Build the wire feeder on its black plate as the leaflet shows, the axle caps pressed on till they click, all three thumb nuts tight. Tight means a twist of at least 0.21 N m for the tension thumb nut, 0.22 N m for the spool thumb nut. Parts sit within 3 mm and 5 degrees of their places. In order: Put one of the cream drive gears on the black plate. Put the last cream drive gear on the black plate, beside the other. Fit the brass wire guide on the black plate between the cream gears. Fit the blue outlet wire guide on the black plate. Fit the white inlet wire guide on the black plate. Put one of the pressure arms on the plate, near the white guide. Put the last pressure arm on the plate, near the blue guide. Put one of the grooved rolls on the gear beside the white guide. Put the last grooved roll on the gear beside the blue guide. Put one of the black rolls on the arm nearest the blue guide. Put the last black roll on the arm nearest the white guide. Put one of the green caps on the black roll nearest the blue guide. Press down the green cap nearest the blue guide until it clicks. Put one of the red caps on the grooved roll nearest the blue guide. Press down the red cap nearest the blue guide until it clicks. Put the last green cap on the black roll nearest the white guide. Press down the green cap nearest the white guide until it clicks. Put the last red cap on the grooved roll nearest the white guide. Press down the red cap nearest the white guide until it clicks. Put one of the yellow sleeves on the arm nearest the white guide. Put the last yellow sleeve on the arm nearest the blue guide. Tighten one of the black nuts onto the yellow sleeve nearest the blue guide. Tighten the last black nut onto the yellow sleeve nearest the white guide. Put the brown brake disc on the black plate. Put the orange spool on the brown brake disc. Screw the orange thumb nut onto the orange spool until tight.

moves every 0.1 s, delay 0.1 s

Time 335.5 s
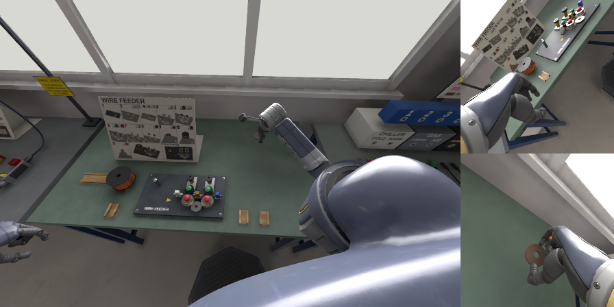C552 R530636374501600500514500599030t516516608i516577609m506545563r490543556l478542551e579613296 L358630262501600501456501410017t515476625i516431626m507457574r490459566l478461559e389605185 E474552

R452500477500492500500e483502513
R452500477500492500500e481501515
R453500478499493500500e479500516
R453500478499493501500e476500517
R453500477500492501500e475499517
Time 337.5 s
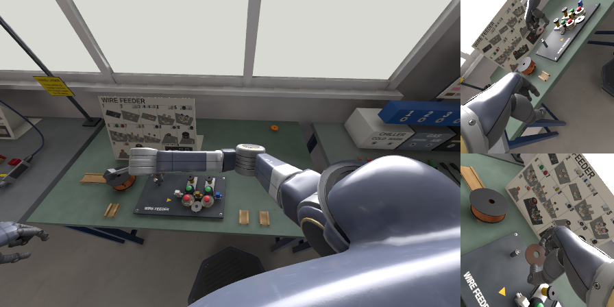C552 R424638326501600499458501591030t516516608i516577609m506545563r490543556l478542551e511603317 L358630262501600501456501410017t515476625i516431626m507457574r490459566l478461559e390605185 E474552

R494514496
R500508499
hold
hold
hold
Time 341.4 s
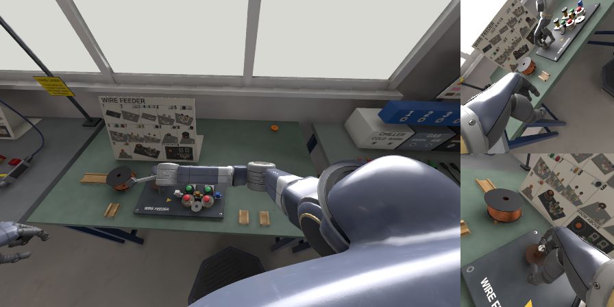C552 R418658324474596486455500589030t516516608i516577609m506545563r490543556l478542551e523616309 L358630262501600501456502410017t515476625i516431626m507457574r490459566l478461559e390605185 E474552

R502503499
R501501500
hold
hold
R501499500t501504499i500497499
R501497500t500501500i500499500
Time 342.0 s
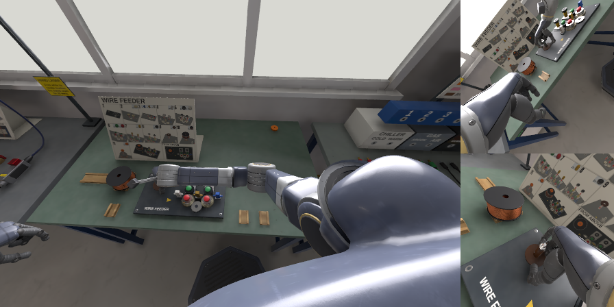C552 R418659324474596486455500589030t516516608i516577609m506545563r490543556l478542551e523617309 L358630262501600501456502410017t515476625i516431626m507457574r490459566l478461559e389605185 E474552

R501495499t500499501i500501501
R502494499t499498504i500502504
Rt499497505i500504506
R501498500t499495507i499505507m500499505r500499502l501498502
Rt500495505i499504505m500498507r500498507l500499503
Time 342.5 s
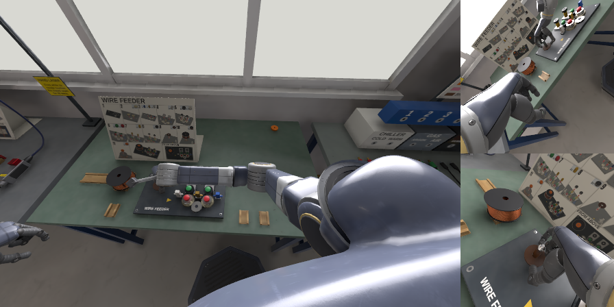C552 R418658324474596486455500589034t515514612i516580614m506545563r490543557l478542551e523617309 L358630262501600501456501410017t515476625i516431626m507457574r490459566l478461559e389605185 E474552

Ri499503502m500498508l500499504
R501498499t499498500m500500506r500500504l500499503
R501490499t499498500r500500502l500500502
R501480499m500501502r500500502l500500502
R502472499
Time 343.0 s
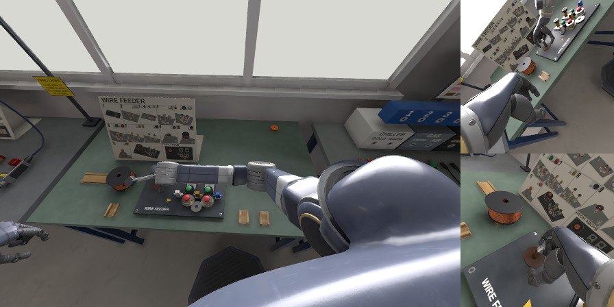C552 R418655324474596486455500589040t514509616i515584617m506543573r490541564l478540556e523616310 L358630262501600501456501410017t515476625i516431626m507457574r490459566l478461559e390605185 E474552

R501467500t501500500m500500501r500500502l501500502e495487511
R501468500m500500501
R502473500
R501481499l500499501
R501487499
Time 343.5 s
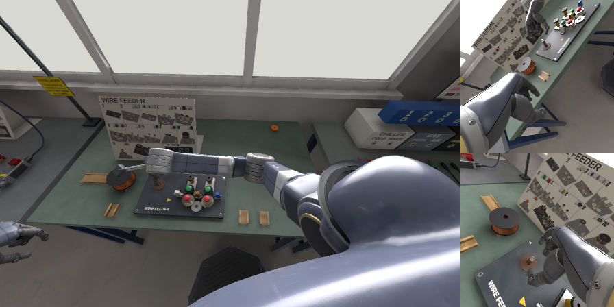C552 R418640324474596486455500589040t515509616i515584617m506543574r490541566l478540558e521611314 L358630262501600501456501410017t515476625i516431626m507457574r490459566l478461559e390605185 E474552

R501493499
Rl501500501
Rl501500501
hold
Ri500501500
Rt500495502i500507500m500501505r500500501
Rt501481504i502521499m499512524r499500513l500499506
Rt500465498i504531495m497546540r497523541l499505528
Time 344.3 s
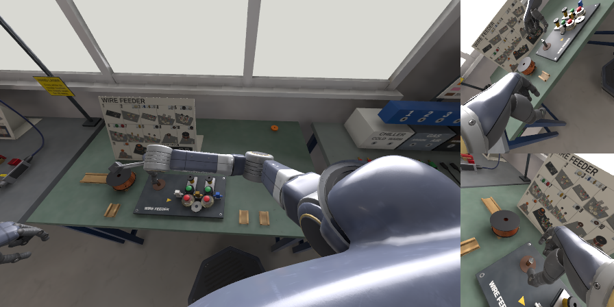C552 R418637324474596486455500589041t515509616i515585617m506543574r490541566l479539559e520610315 L358630262501600501456501410017t515476625i516431626m507457574r490459566l478461559e390605185 E474552

Rt500463490i506534491m498577529r494565545l494539545
Rt499474486i505525490m499574508r498586523l491579523
Rr501561501l491575499
Rr503526492l495545482
Rr501512494l499516486
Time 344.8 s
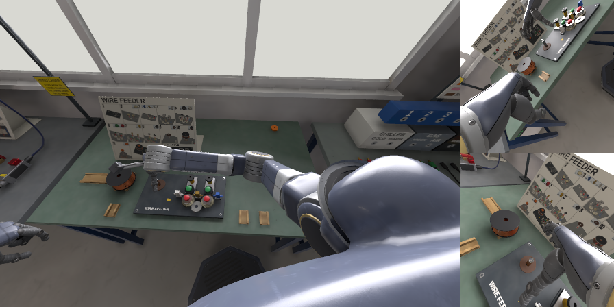C552 R418637324474596486455500589096t515465608i521628607m504626610r487619611l470608598e520610315 L358630262501600501456501410017t515476625i516431626m507457574r490459566l478461559e390605185 E474552

R501498499t500503504i500496504m500497504r500501502l503497503
R498497500503498499500t500511509i500488510m500489510r500491508l503496504
R494496500506495498500t500511509m500488510r500488509l502495505
R489496500509491496500t500510507i500490507m500494504r500494504l501495504
R487498501511489495500i500496503m500495503r500498502
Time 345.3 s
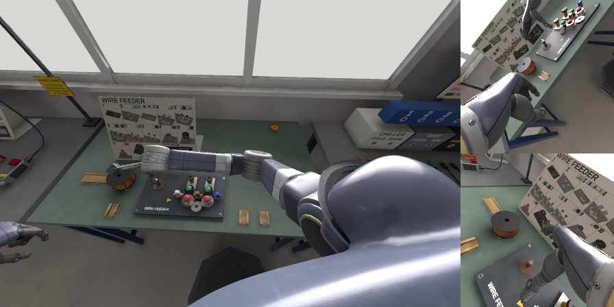C552 R417636324476597490451497587096t515472614i521620615m504621617r488619614l472616593e518608315 L358630262501600501456501410017t515476625i516431626m507457574r490459566l478461559e389605185 E474552

R486499500512488495500t500500501i500501499m500498500
R486500500512488495500t500497497i500499500m500496501
R486499500512489495500t500498498i500499501m500499501e485485504
R486499500512489495500t500502501i500500501m500502500
R486500500512488495500t500503502i500501499m500501500
